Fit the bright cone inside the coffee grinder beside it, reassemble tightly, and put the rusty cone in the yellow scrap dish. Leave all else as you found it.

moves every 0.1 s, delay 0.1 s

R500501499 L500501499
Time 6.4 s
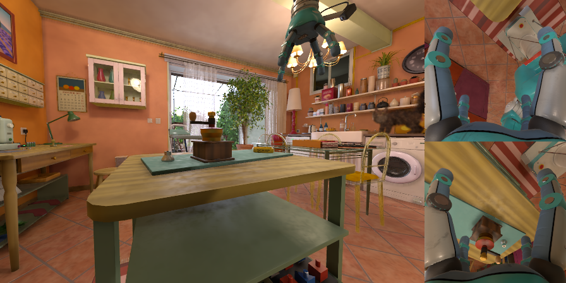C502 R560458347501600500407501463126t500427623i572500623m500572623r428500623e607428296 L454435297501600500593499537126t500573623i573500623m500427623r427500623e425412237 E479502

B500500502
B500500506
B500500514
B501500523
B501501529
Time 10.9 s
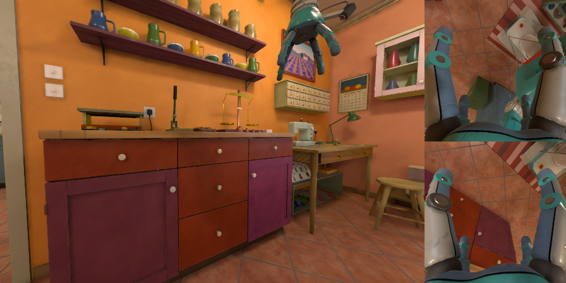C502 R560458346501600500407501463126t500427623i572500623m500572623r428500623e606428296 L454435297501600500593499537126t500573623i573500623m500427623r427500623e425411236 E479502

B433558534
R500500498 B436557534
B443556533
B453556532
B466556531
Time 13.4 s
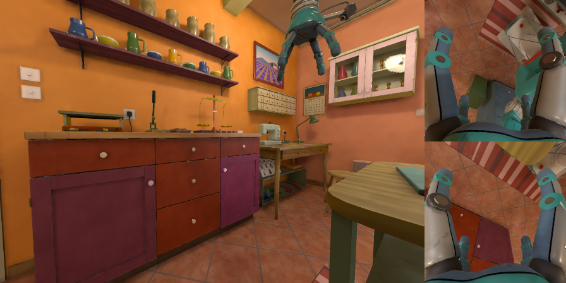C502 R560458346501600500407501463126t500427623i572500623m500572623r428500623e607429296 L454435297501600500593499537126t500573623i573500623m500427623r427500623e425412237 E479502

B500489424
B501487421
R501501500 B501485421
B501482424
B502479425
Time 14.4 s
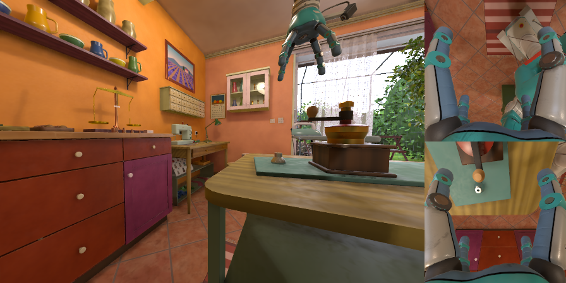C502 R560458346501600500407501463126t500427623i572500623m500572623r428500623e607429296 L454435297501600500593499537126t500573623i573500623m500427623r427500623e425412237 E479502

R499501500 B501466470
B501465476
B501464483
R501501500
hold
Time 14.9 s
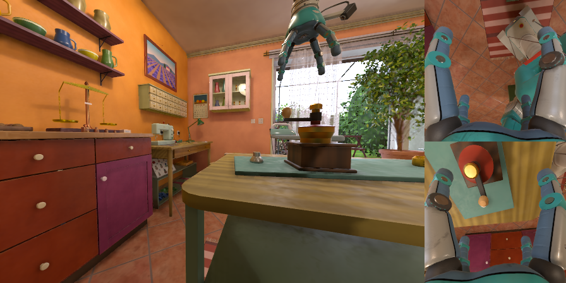C502 R560458347501600500407501463126t500427623i572500623m500572623r428500623e607429296 L454435297501600500593500537126t500573623i573500623m500427623r427500623e425412237 E479502

hold
hold
hold
hold
L499501499
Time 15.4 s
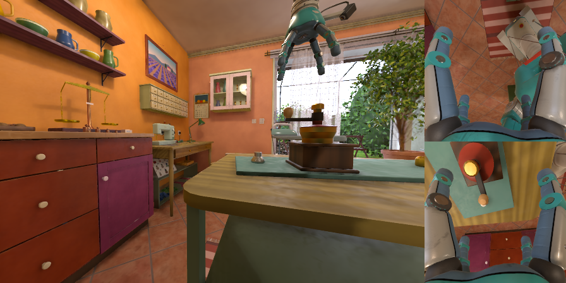C502 R560458347501600500407501463126t500427623i572500623m500572623r428500623e607429296 L454435297501600500593499537126t500573623i573500623m500427623r427500623e425412237 E479502

R500501499
hold
hold
B500500500 E497502
E479510
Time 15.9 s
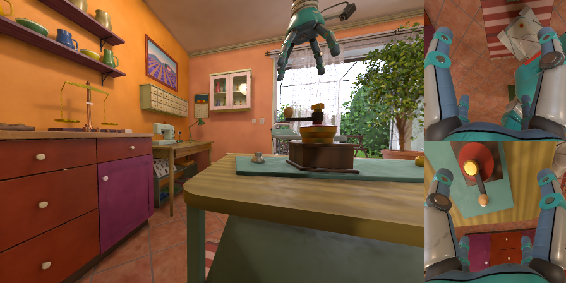C502 R560458347501600500407501463126t500427623i572500623m500572623r428500623e606428297 L453435297501600500593499537126t500573623i573500623m500427623r427500623e424412237 E479503

E450524
R502500498 E423536
L501500499 E413541
R501501499 E426535
hold
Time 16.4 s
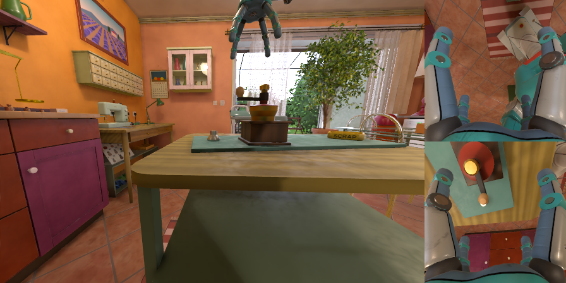C512 R517454358501600500425501434126t500427623i572500623m500572623r428500623e578425326 L434432276501600500575499566126t500573623i573500623m500427623r427500623e427408209 E459512

hold
L501501498
R500501500
hold
R499501499 L500501498
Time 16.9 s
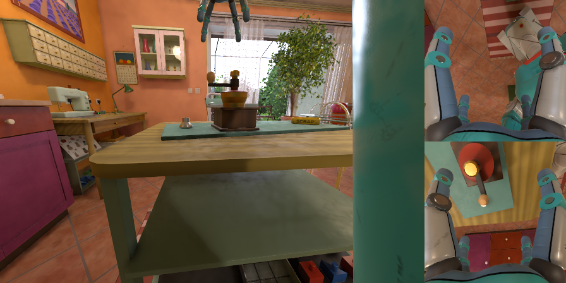C514 R508454359501600500430501428126t500427623i572500623m500572623r428500623e570424332 L430431270501600500570499571126t500573623i573500623m500427623r427500623e428407203 E455514

hold
R500501499500508500500t500507500i494500500m500494500r506500500
R501501500500528500500t500512500i488500500m500488500r512500500e499506506
R502501501500544500500t500511500i489500500m500489500r511500500
R504503502500551500500t500509499i490500499m500490499r510500499e501506505
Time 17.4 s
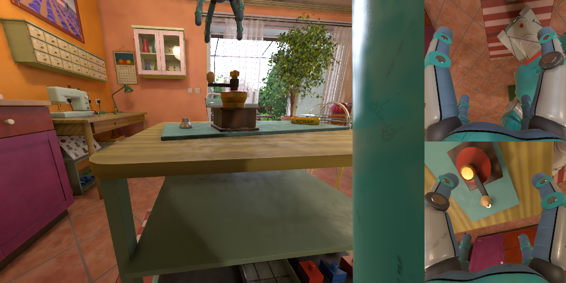C514 R507454359501600500410501457110t500438624i562500624m500562624r438500624e570426333 L430431270501600500570499571126t500573623i573500623m500427623r427500623e428407203 E455514

R504502502500552500500t500506500i490500500m500490500r510500500 L501501499
R505503503500552500500t500505500i489500500m500489500r511500500
R506504505500552500500t500505500i488500500m500488500r512500500
R507505505500552500500t500506500i489500500m500489500r511500500
R508505506500552500500t500507500i489500500m500489500r511500500e504505503
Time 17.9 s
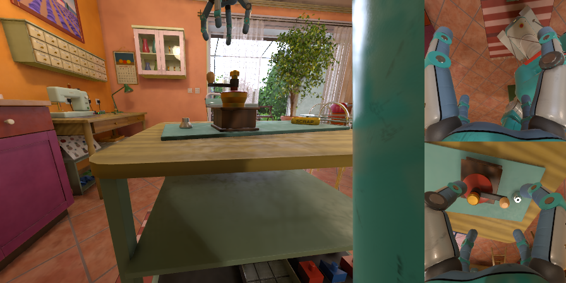C514 R510455361501600500413501549086t500447623i546500623m500546623r454500623e572427334 L430431270501600500570499571126t500573623i573500623m500427623r427500623e428407203 E455514

R509506507500552500500t500508500i488500500m500488500r512500500e504507504
R509507509500552500500t500509500i488500500m500488500r512500500e504504501
R509507508500552500500t500509500i488500500m500488500r512500500e504504501
R509507507501552500500t500512500i494500500m500494500r506500500e506506502
R508508507500553500500t500512500i495500500m500495500r505500500e504504501
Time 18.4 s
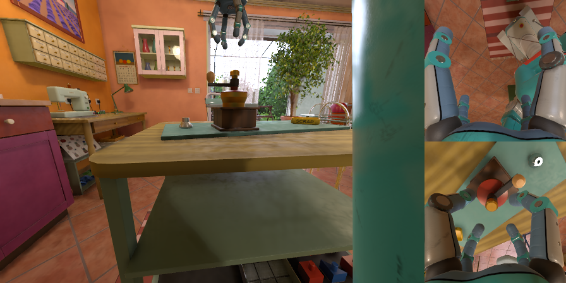C514 R514458366501600500490500600056t500461623i531500624m500531624r469500624e575431335 L430431270501600500570499571126t500573623i573500623m500427623r427500623e428407203 E455514

R507507506500552500500t500509500i498500500m500498500r502500500e503502500
R505506504500552500500t500507498i486500496m500486496r514500496e503504502
R504506502500552500500t500502500i498500500m500498500r502500500e502503502
R503506501500552500500t500508498i490500497m500490497r510500497e502500499
R502505501500552500500t500501500i505500501m500505501r495500501e501501500
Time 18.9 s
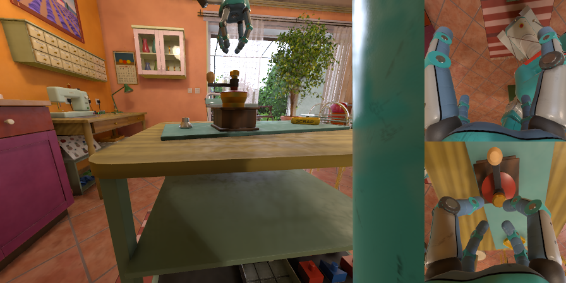C514 R517462368501600500576500565037t500472623i523500622m500523622r477500622e577433336 L430431270501600500570499571126t500573623i573500623m500427623r427500623e428407203 E455514

R501503500501552500500t500500501e500502501
R501503500500544500500t500498501
R501501499500525500500
hold
hold
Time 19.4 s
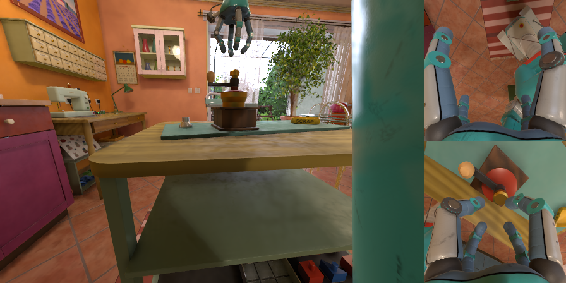C514 R517462368501600500599499510041t500473623i527500623m500527623r473500623e577433336 L430431270501600500570499571126t500573623i573500623m500427623r427500623e428407203 E455514

hold
hold
hold
R501501499
hold
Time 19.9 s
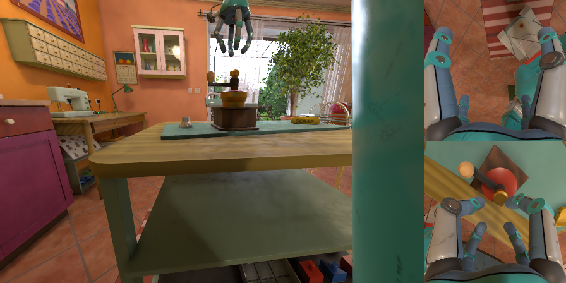C514 R517462368501600500599499511041t500473623i527500623m500527623r473500623e577433336 L430431270501600500570499571126t500573623i573500623m500427623r427500623e428407203 E455514

hold
R501508500500505500500
R503516502500510500500
R505527504500512500500
R505534504500511500500
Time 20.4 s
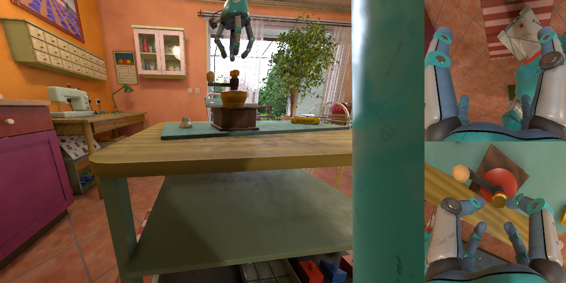C514 R518468369501600500600499499041t500473623i527500623m500527623r473500623e579436337 L430431270501600500570499571126t500573623i573500623m500427623r427500623e428407203 E455514

R503530503500511500500
R502521501501511500500
R501510499501507500500
hold
hold
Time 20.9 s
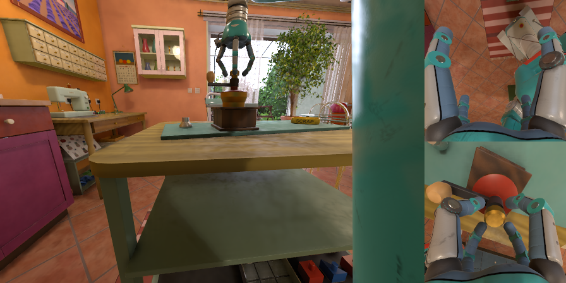C514 R519478370501600501599499485041t500473623i527500623m500527623r473500623e582439338 L430431270501600500570499571126t500573623i573500623m500427623r427500623e428407203 E455514

R500501500
R500502500e500494498 L501498499e493501503
Re500490498 L502494498e487502506
Re501488498 L501489498e486500507
Re501486499 L501486499e488497508
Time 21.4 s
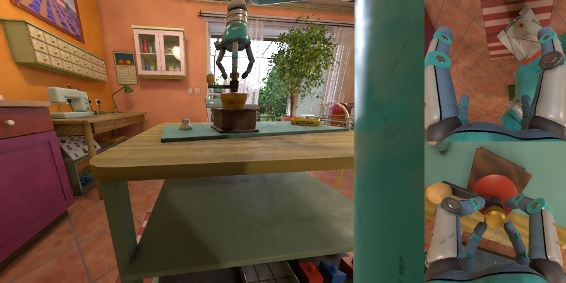C514 R518481370501600501599499485041t500473623i527500623m500527623r473500623e582439338 L431431270501600500570500571126t500573623i573500623m500427623r427500623e424411205 E455514

Re502483499 L501484499e491493507
Re501482499 L501484499e497488505
Re501482499 L500484499e502485502
Re501484499 L501485500e505484501
R501500499e501486499 L501487500e505486501
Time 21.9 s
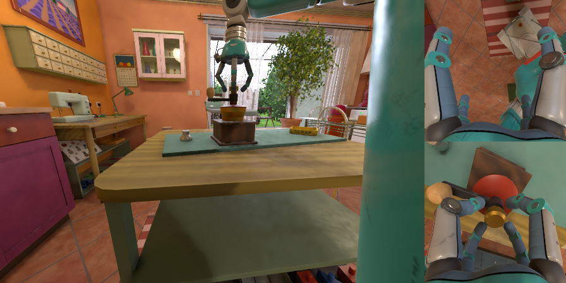C514 R518491370501600501599499485041t500473623i527500623m500527623r473500623e582440337 L430431270501600500570500571126t500573623i573500623m500427623r427500623e421414207 E455514

Re501489499 L500491500e504489501
L500496500e503494501
hold
hold
hold
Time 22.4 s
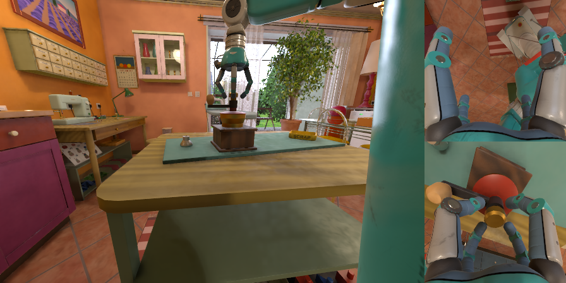C514 R518494370501600501599499485041t500473623i527500623m500527623r473500623e582441337 L430432270501600500570500571126t500573623i573500623m500427623r427500623e422415207 E455514

hold
R500499499t500505500i496500500m500496500r504500500
R500498499500499500500
R500499499500498500500t500505500i496500500m500496500r504500500 L500501499
Rt500505500i496500500m500496500r504500500
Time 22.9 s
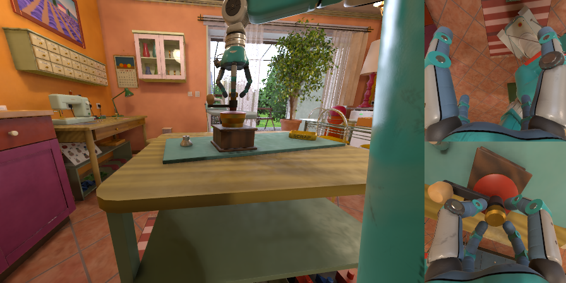C514 R518493370501600501599499487033t500477623i524500623m500524623r476500623e582440337 L430432270501600500570500571126t500573623i573500623m500427623r427500623e422415207 E455514

R501501500500499500500t500505500i496500500m500496500r504500500
R501500500500497500500t500505500i496500500m500496500r504500500
R501500499500491500500t500499500i496500500m500496500r504500500
R501501499500482500500t500499499i496500500m500495500r504500500
R501502499500465500500t500502499i499500500m500499500r501500500
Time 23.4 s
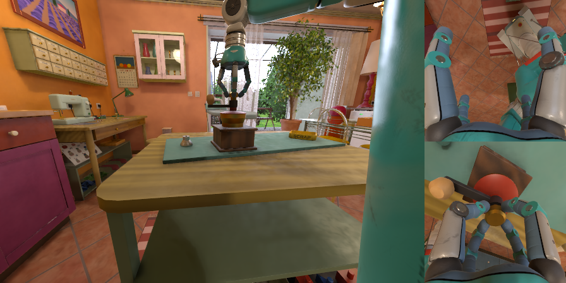C514 R518493370501600501600499501027t500480623i520500623m500520623r480500623e582441337 L430432270501600500570500571126t500573623i573500623m500427623r427500623e422415207 E455514

R501502500500450500500t500513495i485500493m500486493r514500493
R500502500499443500500t500522489i472500483m500472483r527500483 L501501499
R500502500499441500500t500527483i464500473m500464473r535500473
R501502499500440500500i466500474m500465474
R501501499500440500500t500526483r534500475
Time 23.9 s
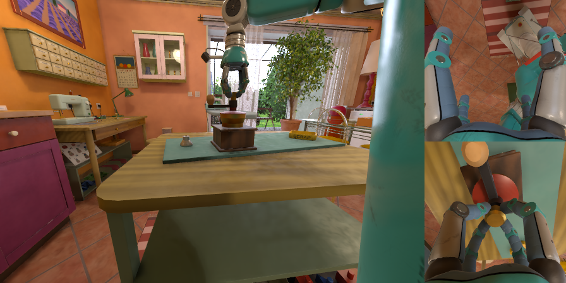C514 R518493370501600500552499585022t500483623i518500622m500518622r482500622e583444339 L430432270501600500570499571126t500573623i573500623m500427623r427500623e422415207 E455514

R501501500500440500500
R500501500500440500500e499499500
R500501499500440499500
R500501500500440499500
R500501500500440500500
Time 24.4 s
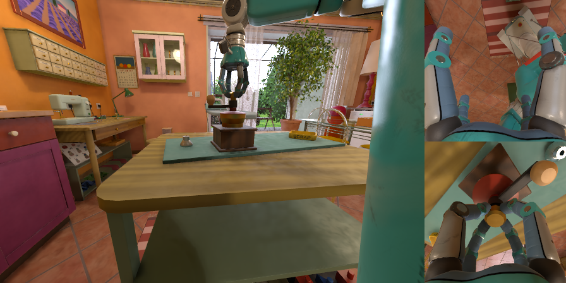C514 R518493370502600501448500585022t500483622i518500622m500518622r482500622e583445339 L430432270501600500570500571126t500573623i573500623m500427623r427500623e422415207 E455514

R500501499500440500500e500500500
R500501499500440500500
R500501499500440499500
R500501499500440499500
R500501499500440500500e499499500
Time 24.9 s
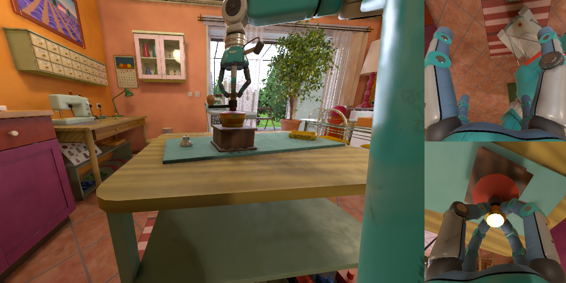C514 R518493370502600501400502492022t500483622i518500622m500518622r482500622e583446340 L430432270501600500570500571126t500573623i573500623m500427623r427500623e422415207 E455514

R501501499499440500500
R501501499500440500500
R501501499500441500500
R501501499500440500500t500526482i467501475r533501475e500500500
R501501500500440499500
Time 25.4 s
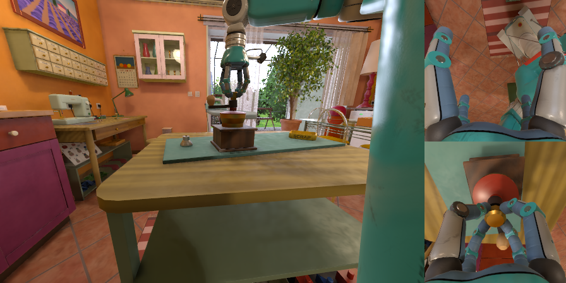C514 R518493370501600501461501408022t500483622i518500622m500518622r482500622e583447340 L430432270501600500570500571126t500573623i573500623m500427623r427500623e422415207 E455514

R500501500500440500500i467501476r533501476
R500501499500440500500
R501501499500441500500i467501476r533501476e500500500
R501501499500441500500i467501476r533501476
R501501500500444500500i467501476r533501476
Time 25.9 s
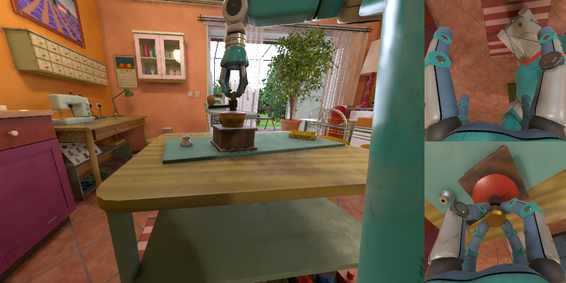C514 R518493370501600501564500423021t500483622i518500622m500518622r482500622e584448340 L430432270501600500570499571126t500573623i573500623m500427623r427500623e422415207 E455514

R501501500500464500500i467501476r533501476
R501501500500486500500i467501476r533501476
Ri467502476r533502476
Ri467502476r533502476
Rt500521487i473501483m500473482r527501483
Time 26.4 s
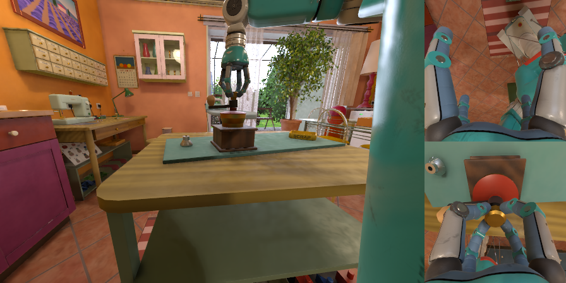C514 R518493370501600501585500447021t500483622i518500622m500518622r482500622e584448341 L430432270501600500570499571126t500573623i573500623m500427623r427500623e422415207 E455514

R501501500500501500500t500507497i490501496m500490496r510501496
R501500500500503500500t500499500i501500500m500501500r499500500
R500500499500507500500t500498500i502500500m500502500r498500500
R500500499500515500500t500497500i503500500m500503500r498500500
R501500499501533500500t500497500i503500500m500503500r497500500e500495498
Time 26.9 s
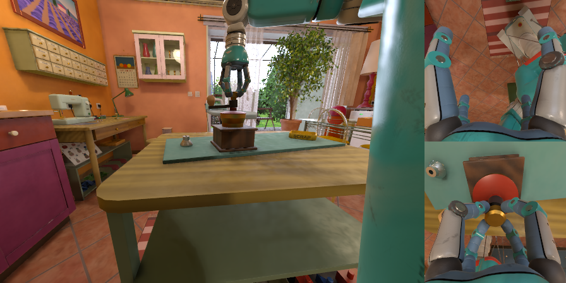C514 R518493370501600500578500438028t500480623i520500623m500521623r479500623e583448341 L430432270501600500570500571126t500573623i573500623m500427623r427500623e422415207 E455514

R501501499501550500500t500495500i505500500m500505500r495500500
R501500499500558501500m500504500
R501501500500560501500
R500501500500561500500e499496498
R500501499500561500500
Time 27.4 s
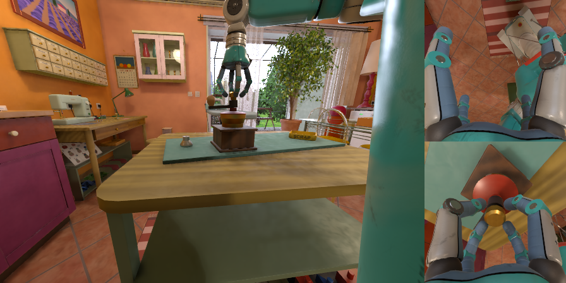C514 R518493370501600501488501401037t500475623i525500623m500525623r475500623e584447340 L430432270501600500570500571126t500573623i573500623m500427623r427500623e422415207 E455514

R500500499500560500500
R501501499500560500500
R501501499500560500500e499496499
R501501499500561500500
R500500499501561500500
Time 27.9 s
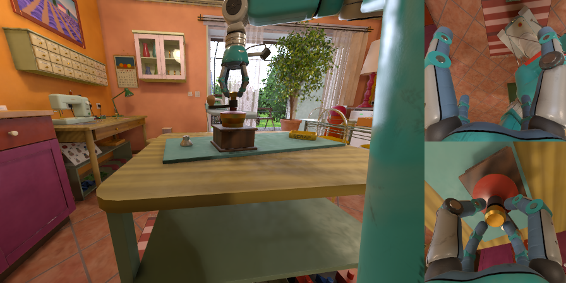C514 R518493370501600501406502466037t500475623i525500623m500526623r475500623e583446340 L430432270501600500570500571126t500573623i573500623m500427623r427500623e422415207 E455514

R500501500500560500500
R501501500500560500500e499496498
R501501500500561500500
R500500499501561501500
R500500499501560501500
